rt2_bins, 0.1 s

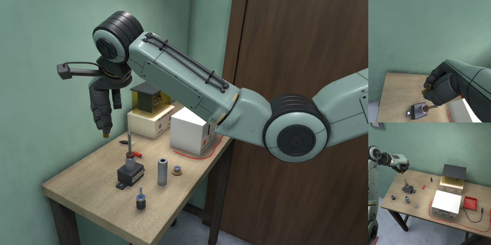R 808 157 180, -1 0 -100, 85 -52 -1, 4, tips 20 44 148, 31 67 150, 8 67 150, -13 51 68. Camera 359 542 484, 44 -77 -45, -85 -52 6

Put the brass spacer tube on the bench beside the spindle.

0 133 133 112 128 128 128 255 128 128 128 128 128 128 128 128 128 128 128 128
